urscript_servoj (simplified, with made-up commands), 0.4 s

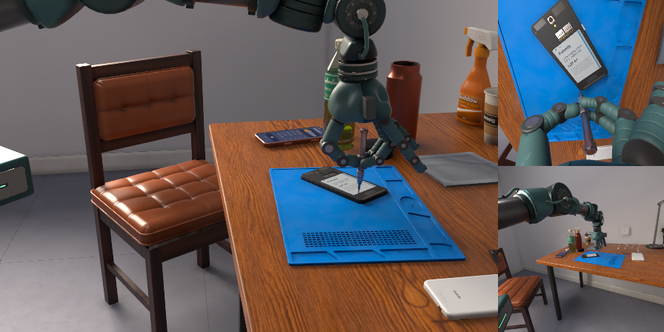R joints -36 68 38 -2 70 -6, 676 478 70, 6 5 -100, 73 68 8, 0, tips 0 -10 127, 35 104 128, 12 6 130, -12 6 130, -35 89 140. Camera 1051 -299 404, -57 73 -37, 79 61 -1
servoj([-0.6237, 1.1807, 0.6567, -0.0283, 1.2236, -0.0976])
rq_move(255)
set_thumb([0.000, -0.010, 0.127])
set_index([0.035, 0.104, 0.128])
set_middle([0.012, 0.006, 0.130])
set_ring([-0.012, 0.006, 0.130])
set_little([-0.035, 0.089, 0.140])

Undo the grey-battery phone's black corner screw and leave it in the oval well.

servoj([-0.6704, 1.2036, 0.6073, 0.1927, 1.2606, 0.6146])
rq_move(254)
set_thumb([0.000, -0.007, 0.126])
set_middle([0.012, 0.003, 0.128])
set_ring([-0.012, 0.003, 0.128])
set_little([-0.035, 0.091, 0.138])
